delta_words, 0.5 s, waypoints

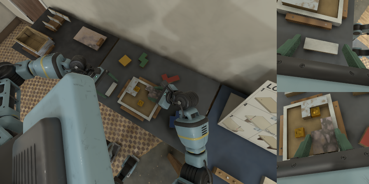R 9 693 211, -62 69 37, 51 0 86, 58. L -237 713 257, 57 73 -37, -54 -1 -84, 105. Base. Camera 746, -10 95 30, 99 10 0

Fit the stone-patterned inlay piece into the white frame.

R down 12 close 9 L down 10 tipaway 0 B500500500
